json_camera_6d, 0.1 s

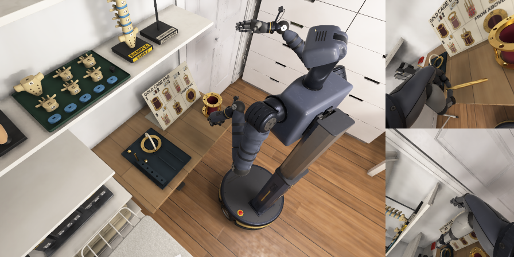R 296 -574 1238, -85 45 -27, -51 -65 56, 96, tips 15 -12 123, 21 106 124, 4 106 125, -13 107 122, -28 104 102. L 132 -24 1316, -6 63 77, 97 23 -11, 0, tips 18 -36 106, 19 -56 108, 7 -45 64, -10 -41 58, -22 -42 52. Base. Camera 2058, 0 -57 -82
{"right": {"position": [0.296, -0.574, 1.238], "rotation": [-0.073, -0.614, -0.786, -0.514, -0.652, 0.557], "gripper": 0.096, "thumb": [0.015, -0.012, 0.123], "index": [0.021, 0.106, 0.124], "middle": [0.004, 0.106, 0.125], "ring": [-0.013, 0.107, 0.122], "little": [-0.028, 0.104, 0.102]}, "left": {"position": [0.132, -0.024, 1.316], "rotation": [0.248, -0.742, 0.623, 0.967, 0.229, -0.112], "gripper": 0.000, "thumb": [0.018, -0.036, 0.106], "index": [0.019, -0.056, 0.108], "middle": [0.007, -0.045, 0.064], "ring": [-0.010, -0.041, 0.058], "little": [-0.022, -0.042, 0.052]}, "base": [0.000, 0.000, 0.000]}

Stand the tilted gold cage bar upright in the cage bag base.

{"right": {"position": [0.296, -0.574, 1.237], "rotation": [-0.073, -0.613, -0.786, -0.515, -0.652, 0.557], "gripper": 0.096, "thumb": [0.015, -0.012, 0.123], "index": [0.021, 0.106, 0.124], "middle": [0.004, 0.106, 0.125], "ring": [-0.013, 0.107, 0.122], "little": [-0.028, 0.104, 0.102]}, "left": {"position": [0.119, -0.051, 1.310], "rotation": [0.390, -0.661, 0.641, 0.914, 0.360, -0.185], "gripper": 0.000, "thumb": [0.018, -0.039, 0.105], "index": [0.019, -0.052, 0.106], "middle": [0.007, -0.045, 0.065], "ring": [-0.010, -0.042, 0.058], "little": [-0.021, -0.041, 0.052]}, "base": [0.000, 0.000, 0.000]}
